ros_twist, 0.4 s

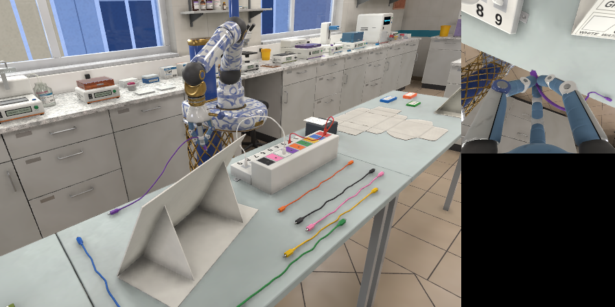R 372 -416 170, -6 7 -100, -11 -99 -7, 3, tips 0 -12 145, 8 2 146, -9 3 147. Base. Camera 1217 -991 593, -69 58 -42, 66 75 -4

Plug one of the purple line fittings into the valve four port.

twist: {linear: {x: 0.031, y: 0.130, z: 0.127}, angular: {x: -0.47, y: 0.05, z: -0.17}}
gripper: {position: 0.000}
thumb: {thumb_x: 0.000, thumb_y: 0.000, thumb_z: 0.000}
index: {index_x: 0.000, index_y: 0.000, index_z: 0.000}
middle: {middle_x: 0.000, middle_y: 0.000, middle_z: 0.000}
cmd_vel: {linear: {x: 0.000, y: 0.000}, angular: {z: 0.000}}
